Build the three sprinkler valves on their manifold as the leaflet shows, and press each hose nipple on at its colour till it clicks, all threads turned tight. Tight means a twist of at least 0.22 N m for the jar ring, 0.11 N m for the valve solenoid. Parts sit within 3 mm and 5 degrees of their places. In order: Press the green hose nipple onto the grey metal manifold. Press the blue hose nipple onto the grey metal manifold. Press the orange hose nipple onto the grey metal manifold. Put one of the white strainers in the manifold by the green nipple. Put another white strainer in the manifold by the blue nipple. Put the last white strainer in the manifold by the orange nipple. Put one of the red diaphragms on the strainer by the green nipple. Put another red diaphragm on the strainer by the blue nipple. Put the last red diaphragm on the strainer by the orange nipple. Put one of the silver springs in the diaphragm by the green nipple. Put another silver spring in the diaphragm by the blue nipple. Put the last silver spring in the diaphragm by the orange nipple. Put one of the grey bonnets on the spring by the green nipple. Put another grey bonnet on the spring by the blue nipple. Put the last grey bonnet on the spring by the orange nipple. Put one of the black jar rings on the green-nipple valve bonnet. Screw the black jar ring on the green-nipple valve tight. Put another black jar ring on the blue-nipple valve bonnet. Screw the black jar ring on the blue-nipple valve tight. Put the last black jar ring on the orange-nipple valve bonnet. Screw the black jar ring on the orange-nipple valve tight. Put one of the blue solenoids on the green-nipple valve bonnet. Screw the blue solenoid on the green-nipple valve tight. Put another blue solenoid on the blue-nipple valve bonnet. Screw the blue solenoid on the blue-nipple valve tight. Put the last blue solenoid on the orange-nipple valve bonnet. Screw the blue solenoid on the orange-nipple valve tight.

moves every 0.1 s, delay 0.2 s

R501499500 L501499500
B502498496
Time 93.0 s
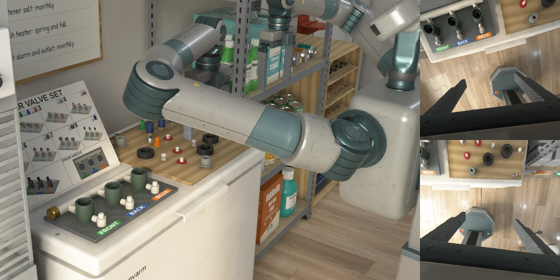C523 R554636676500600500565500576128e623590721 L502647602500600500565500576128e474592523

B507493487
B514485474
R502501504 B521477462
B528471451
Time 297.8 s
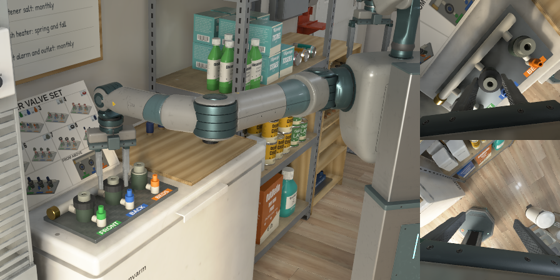C523 R650636767500600500598500522128e732591762 L437696612500600500599500511059e507622564

L501499499500565501500
L501499499500565501500e501504499
L501499499500565501500
L501499499500564501500
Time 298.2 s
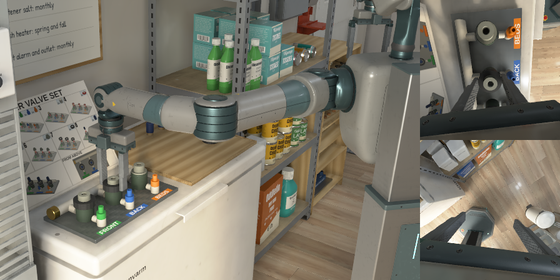C523 R650636767500600500598500522128e732591762 L437696612500600500582500442059e507622564

L501499499500564500500e500503500
L501499499500565500500
L501499499500565500500
L501499499500553500500e500502500
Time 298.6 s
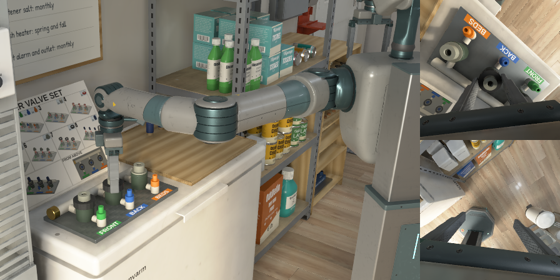C523 R650636767500600500598500522128e732591762 L437696612500600500503500400059e507623563

L501499499500531500500
hold
hold
hold
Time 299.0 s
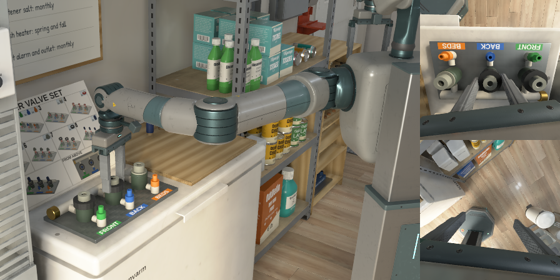C523 R650636767500600500598500522128e732591762 L437696612500600500457500410059e507624563

L501499499500500500511
hold
hold
L501498500
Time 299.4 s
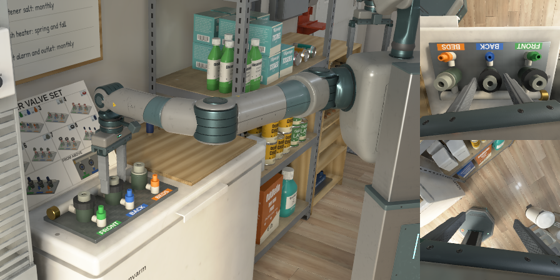C523 R650636767500600500598500522128e732591762 L437696612500600500457500410070e507624563

L501498500500496500500
L501498500500477500500
L501499499500456500500e499500501
L501499499500441500500
L501499499500437501500
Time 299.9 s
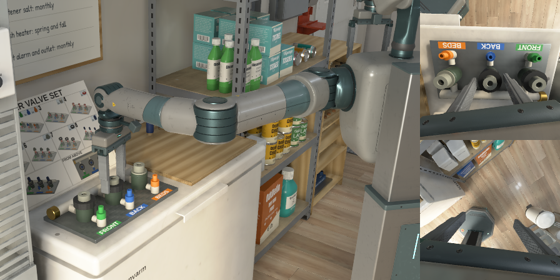C523 R650636767500600500598500522128e732591762 L437696612500600500472500404070e507623564

L501498500500436501500e500499500
L501499500500436501500
L502499499501436500500
L501499499501436500500e500500500
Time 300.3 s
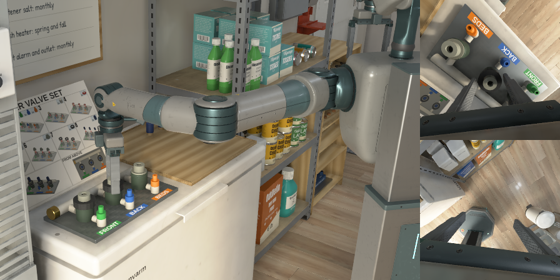C523 R650636767500600500598500522128e732591762 L437696612500600500549500413070e507623563

L501499499500436500500
L501499500500436500500
L501499500500435500500e499500501
L501498499500435500500
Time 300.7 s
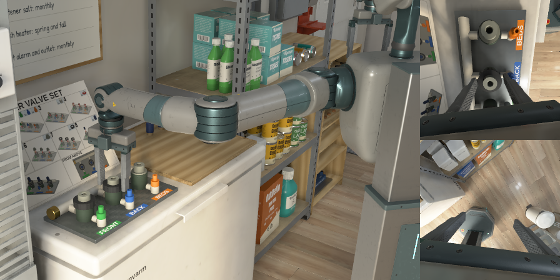C523 R650636767500600500598500522128e732591762 L437696612500600500597500476070e507622563

L501498499500436500500
L501499499500436500500
L502499499500436500500e499498501
L501499500501436500500
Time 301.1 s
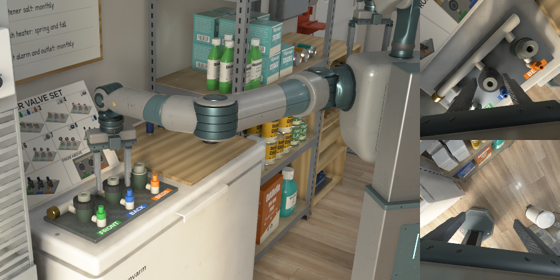C523 R650636767500600500598500522128e732591762 L437696612500600500589500546070e507622563

L501498500501436500500
L501498499500436500500e499499501
L502499499500436500500
L502499499500439500500
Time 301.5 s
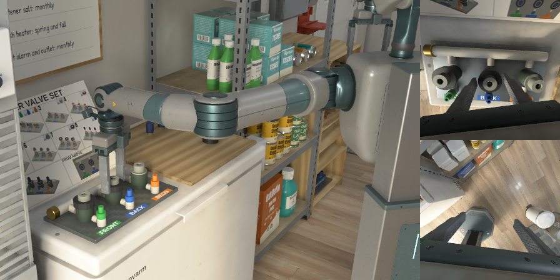C523 R650636767500600500598500522128e732591762 L437696612500600500518500598070e507620564

L501499499500458500500
hold
hold
L501499500501499500500
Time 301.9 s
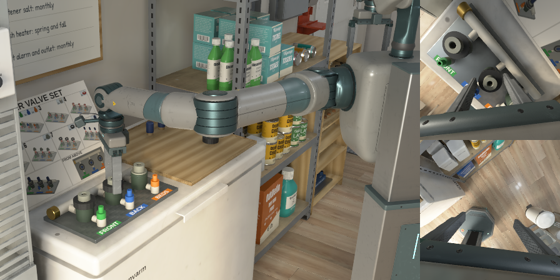C523 R650636767500600500598500522128e732591762 L437696612500600500454500589070e507619564

hold
hold
L501499499500500500486
hold
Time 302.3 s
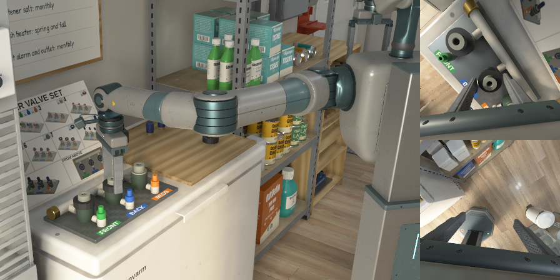C523 R650636767500600500598500522128e732591762 L437696612500600500452500588070e507619564

hold
hold
L501499499500504501500
L501499499500522501500
L501499499500542500500e500504500
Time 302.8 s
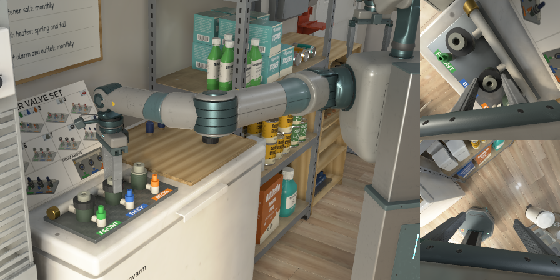C523 R650636767500600500598500522128e732591762 L437696612500600500452500588058e507619564

L501499499500556500500
L501499499500561500500
L501499499500562500500e500503500
L501499499500562501500
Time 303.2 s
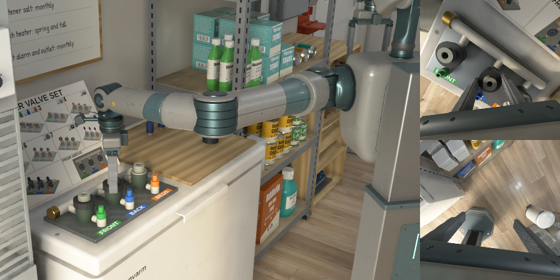C523 R650636767500600500598500522128e732591762 L437696612500600500503500600058e507620564

L501499499500561501500
L501499499500561500500e500504500
L501499499500562500500
L501499499500562500500
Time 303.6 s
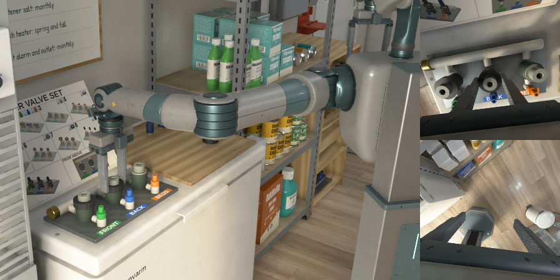C523 R650636767500600500598500522128e732591762 L437696612500600500566500575059e507621564

L501499499500562500500e500504500
L501499499500562500500
L501499499500562500500
L501499499500561500500
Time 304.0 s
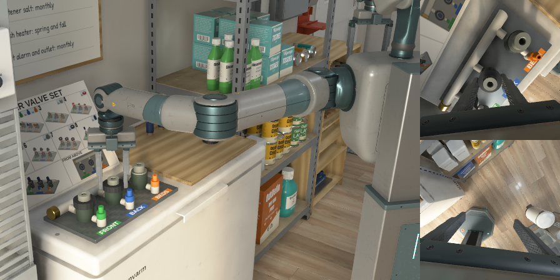C523 R650636767500600500598500522128e732591762 L437696612500600500600500497058e507622564

L501499499500561500500e500504500
L501499499500561500500
L501499499500562500500
L501499499500560500500
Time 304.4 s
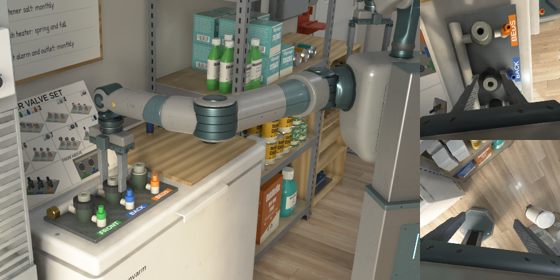C523 R650636767500600500598500522128e732591762 L437696612500600500576500435058e507623564

L501499499500553500500e500503500
L501499499500544500500
L501499499500538500500
L501499499500534500500
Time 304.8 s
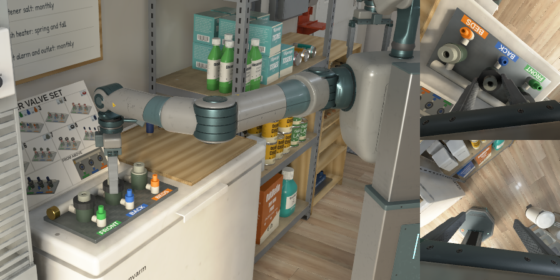C523 R650636767500600500598500522128e732591762 L437696612500600500511500401058e507623564

L502499499500524500500
hold
hold
hold
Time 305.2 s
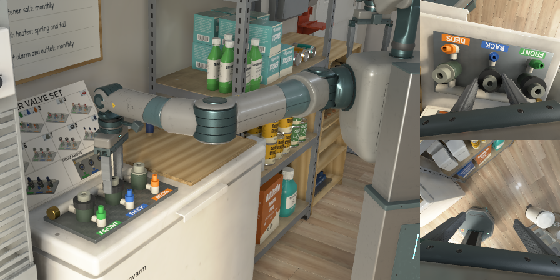C523 R650636767500600500598500522128e732591762 L437696612500600500469500405060e507623563

L501499499500502500510
hold
hold
hold
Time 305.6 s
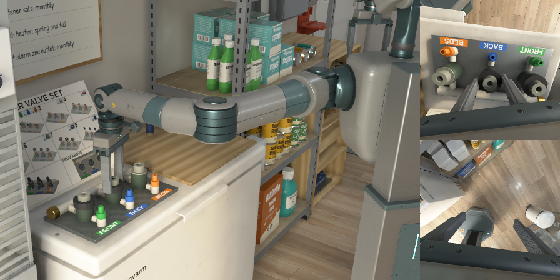C523 R650636767500600500598500522128e732591762 L437697612500600500467500405070e507623563

L501496500
L501486500
L502474501
L506464506500497500500e501492500
